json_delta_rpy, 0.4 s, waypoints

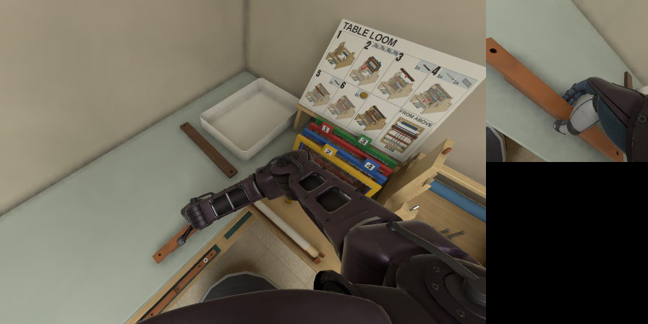R 370 110 781, -14 -10 -99, 80 58 -17, 38, tips 12 14 104, 20 65 105, 5 65 105, -9 34 54, -19 34 48. Base. Head -10 56. Camera 121 -13 1487, 55 -10 -83, -17 -99 0

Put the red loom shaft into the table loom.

{"arm": {"position": {"x": 104.8, "y": -39.4, "z": 106.2}, "rotation": {"roll": 6.1, "pitch": -1.7, "yaw": -18.3}, "grip": 0.48, "thumb": {"thumb_x": 0.3, "thumb_y": -0.3, "thumb_z": 0.0}, "index": {"index_x": 0.7, "index_y": 0.5, "index_z": 0.0}, "middle": {"middle_x": -0.6, "middle_y": 0.3, "middle_z": 0.0}, "ring": {"ring_x": 0.0, "ring_y": 0.2, "ring_z": 0.5}, "little": {"little_x": 0.1, "little_y": -0.1, "little_z": 0.9}}, "base": {"forward": 0.1, "left": -0.1, "turn_left": 0.0}}
